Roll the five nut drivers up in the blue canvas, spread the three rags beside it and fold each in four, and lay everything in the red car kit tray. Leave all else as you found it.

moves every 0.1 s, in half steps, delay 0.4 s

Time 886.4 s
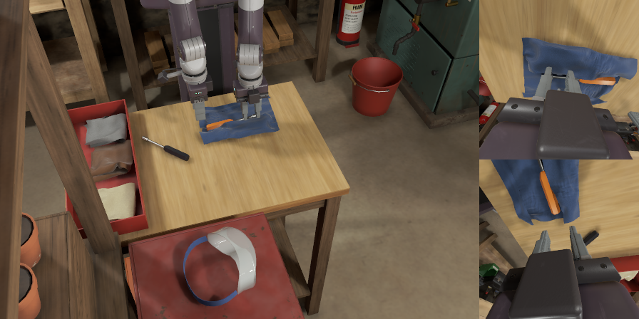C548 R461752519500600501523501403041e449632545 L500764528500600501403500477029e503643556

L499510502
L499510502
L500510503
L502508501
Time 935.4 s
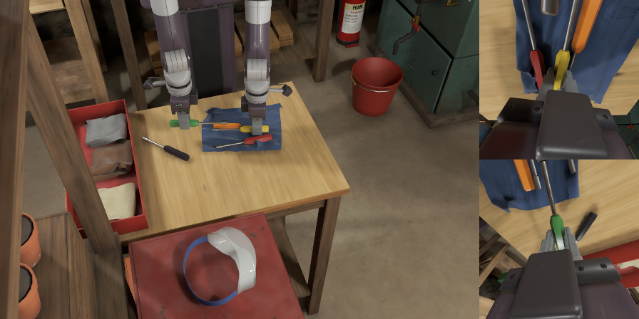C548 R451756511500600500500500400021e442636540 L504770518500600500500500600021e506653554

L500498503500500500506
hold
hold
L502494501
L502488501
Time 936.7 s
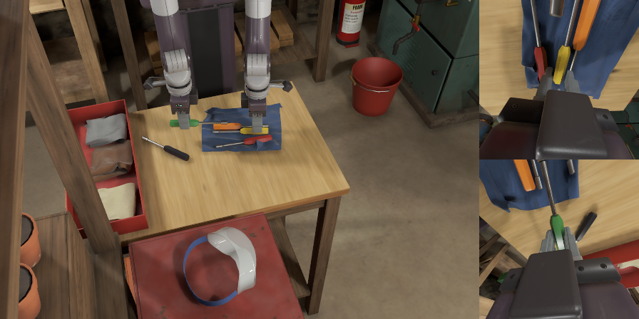C548 R451756511500600500500500400021e442636540 L504765517500600500498500600027e506649555

L493496481500484500500
hold
L500498500
hold
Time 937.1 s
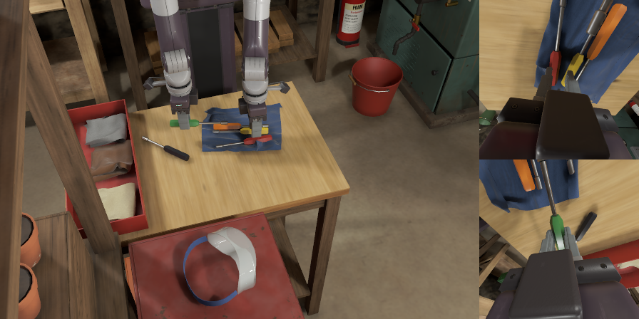C548 R451756511500600500500500400021e442636540 L503763510500600501482499598027e506652554

hold
hold
hold
L502502501
L502508501
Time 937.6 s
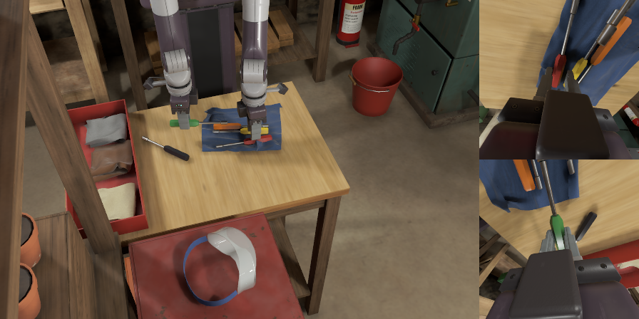C548 R451756511500600500500500400021e442636540 L502763508500600501477499597027e505654554

L500510500500502500500
L499510502
L500510503
L500510503497502500500
L502510501
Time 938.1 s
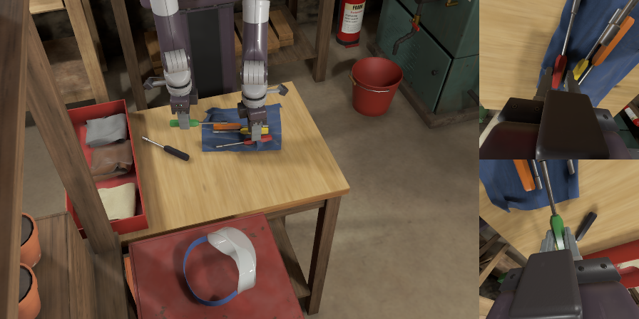C548 R451756511500600500500500400021e442636540 L502765508500600501477499597027e505655553

L500508503500500500500
L500508503
L499508502
L500510503
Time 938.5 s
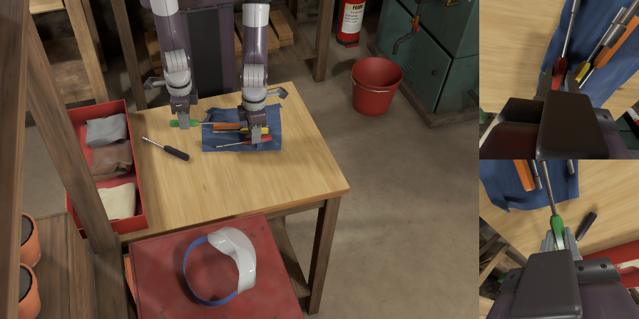C548 R451756511500600500500500400021e442636540 L502767508500600500479500598027e505657553

L500510503
L502508501
L502504501
hold
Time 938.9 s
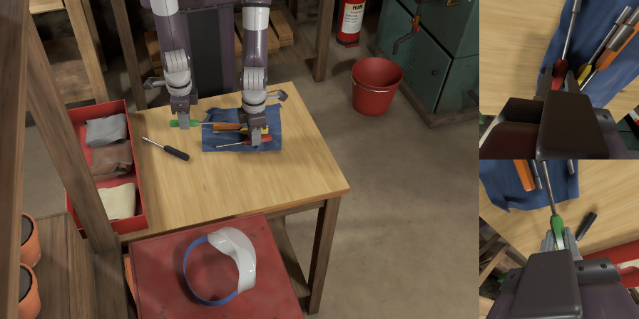C548 R451756511500600500500500400021e442636540 L502769508500600500479500598027e505659553

hold
L500498503500500500472
hold
hold
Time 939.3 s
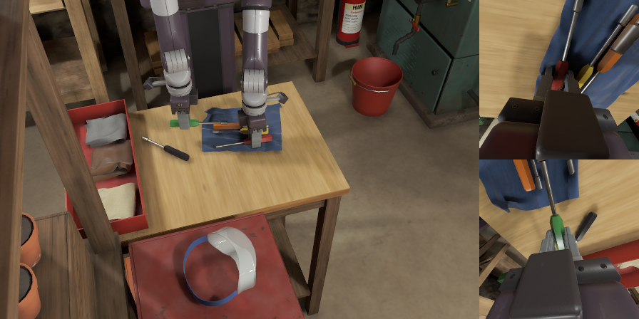C548 R451756511500600500500500400021e442636540 L502771508500600500479500598027e505661553

hold
hold
hold
hold
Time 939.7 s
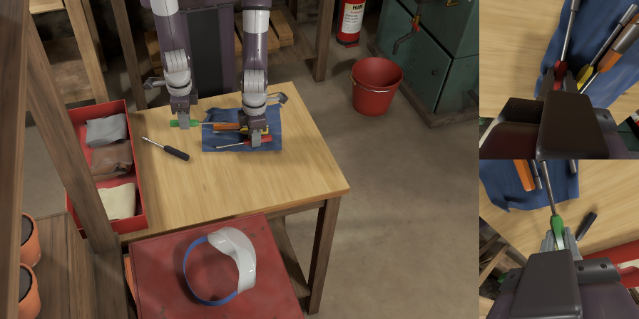C548 R451756511500600500500500400021e442636540 L502771508500600500479500598021e505661553

hold
L500492503
L500486503
L502480504
L502476504
L502478504
L500482503
L500490503
hold
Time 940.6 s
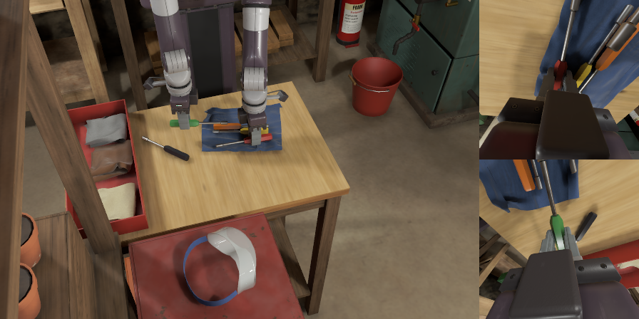C548 R451756511500600500500500400021e442636540 L502769508500600500479500598021e505659553

hold
R502500501 L513494503500502500500
R506500502 L526488504500504500500
R510502503 L537482505500506500500
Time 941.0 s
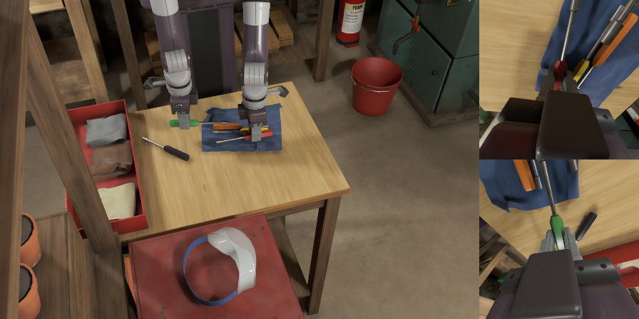C548 R451756511500600500500500400021e442636540 L502766508500600500479500598021e505656553

R513504503 L545480506500506500500
R517504504 L547480506500508500500
R520506504 L547482506500510500500
R529508506500502500500 L549482504500510500500
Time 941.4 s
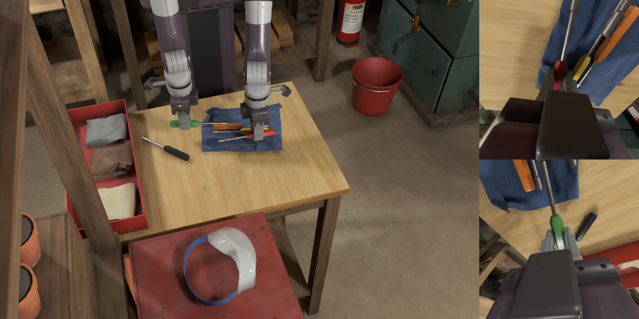C548 R451757511500600500500500400021e442637540 L505765508500600500480500598021e507655553

R539510507 L547482506500510500500
R553510505 L547480506498512499500
R561512505 L545480506498512499500
R560512503498502499500 L536486504501510498500
